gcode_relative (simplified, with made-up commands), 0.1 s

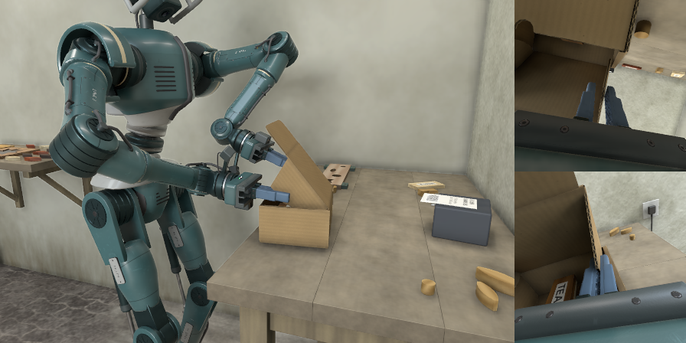R 492 -143 107, 99 7 -8, 7 -100 -3, 3. L 442 30 138, 93 3 -38, -4 100 -2, 16. Base. Camera 747 -858 346, -40 89 -23, 91 41 -1

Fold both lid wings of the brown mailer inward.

T1 G91 G1 X0.0 Y0.0 Z0.0 A0.0 B0.0 C0.0 S0.0
T2 G91 G1 X-14.1 Y-10.6 Z11.9 A0.1 B4.4 C-4.9 S56.0
